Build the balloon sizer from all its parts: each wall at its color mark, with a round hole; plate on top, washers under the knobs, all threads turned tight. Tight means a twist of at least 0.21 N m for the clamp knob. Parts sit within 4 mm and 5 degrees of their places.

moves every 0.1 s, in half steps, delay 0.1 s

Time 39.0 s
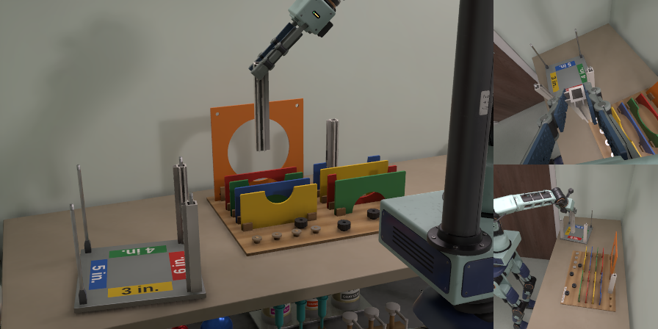C520 R503569587431572491487499599029e629508553

hold
hold
hold
B500502500
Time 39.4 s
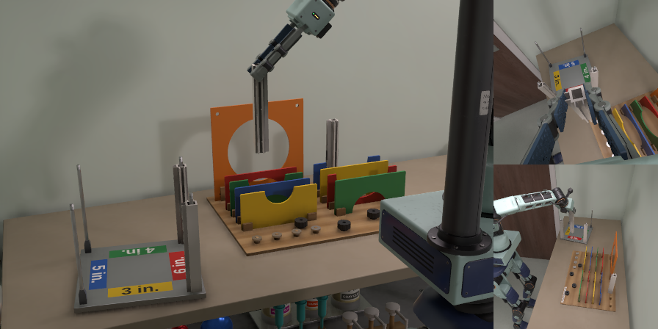C520 R503570586431572489484499599029e629509554

B500507501
B501514502
B501521502
B501527503
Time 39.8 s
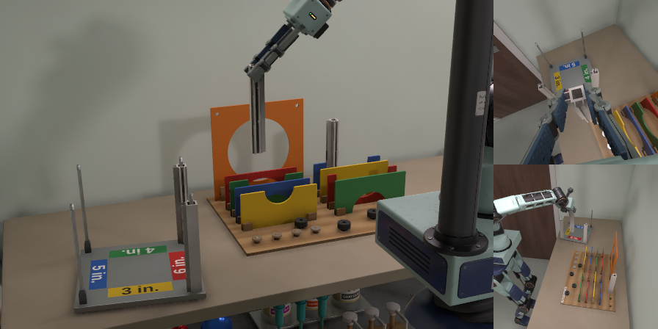C520 R500570585431572489484499599029e626509553

B501531504
R498500499 B501532504
B501532503
B501531503
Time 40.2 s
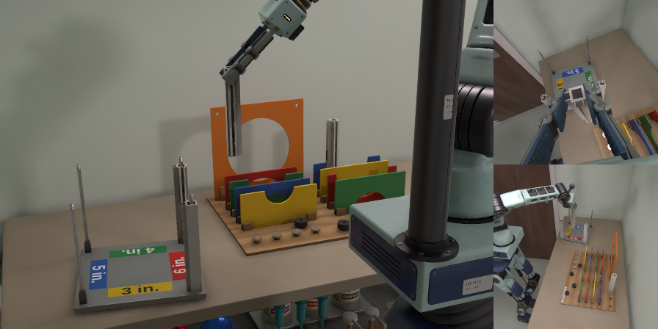C520 R486570580431572488483499598029e613509550

B501527503
B501521503
B501514502
B500508501
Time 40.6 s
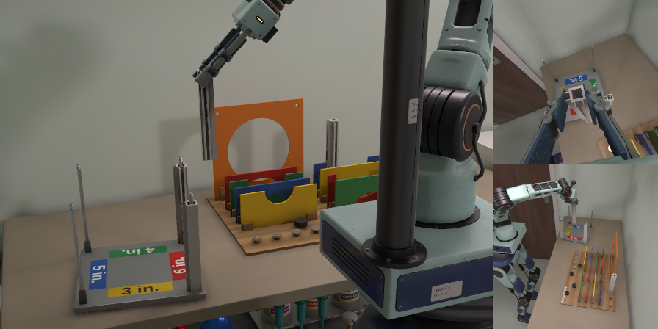C520 R474570576432572488482499598029e601509547

hold
hold
hold
hold
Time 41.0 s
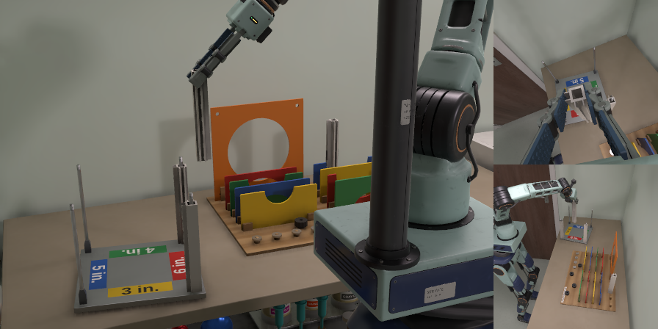C520 R472570575431572488482499598029e599509546

hold
R474500503
R447500507
R420500512
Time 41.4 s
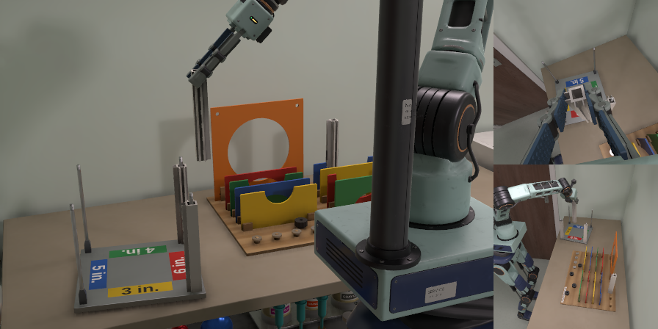C520 R470570575431572488482499598029e598509547

R406500513
R400500513
R397498513
R399498514501502503500
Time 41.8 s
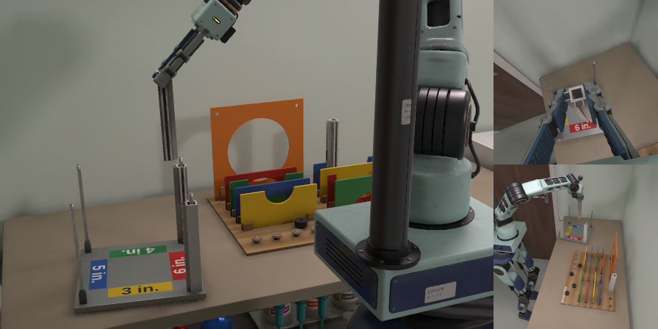C520 R451570578432572487481500598029e580510554

R401498515
R401498515
R399498514500502500500
R401500515499504502500
